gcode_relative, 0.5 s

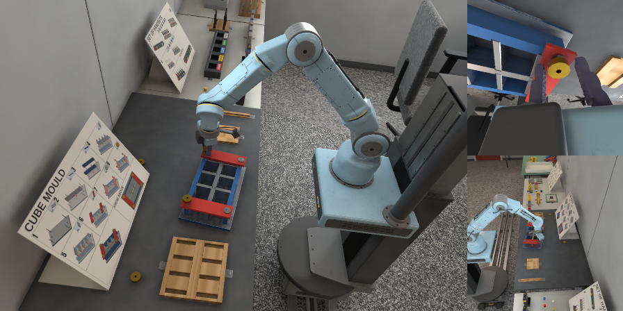R 591 35 95, 0 0 -100, 42 -91 -1, 38. Base. Camera 511 857 928, -1 -70 -71, -99 -8 10

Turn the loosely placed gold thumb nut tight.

G91 G1 X-8.8 Y-15.2 Z0.6 A0.1 B-0.2 C60.9 S38.1
